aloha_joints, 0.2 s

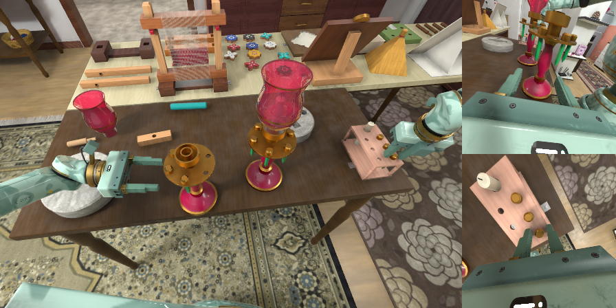R joints 83 53 -98 72 -117 70 8, 568 -411 90, 19 -2 -98, -8 -100 0, 30. L joints 26 59 -52 83 -40 72 -140, 410 235 110, 16 -98 -11, -99 -17 0, 66. Torso joints 346. Base. Camera 137 9 599, 59 7 -80, 12 -99 0
[0.450, 1.030, -0.904, 1.447, -0.701, 1.261, -2.444, 0.60, 1.450, 0.919, -1.717, 1.252, -2.035, 1.222, 0.137, 0.27, 0.346, 0.000, 0.000, 0.000]

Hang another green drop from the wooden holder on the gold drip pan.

[0.450, 1.030, -0.904, 1.447, -0.701, 1.261, -2.445, 0.60, 1.448, 0.918, -1.717, 1.249, -2.034, 1.220, 0.137, 0.27, 0.346, 0.000, 0.000, 0.000]
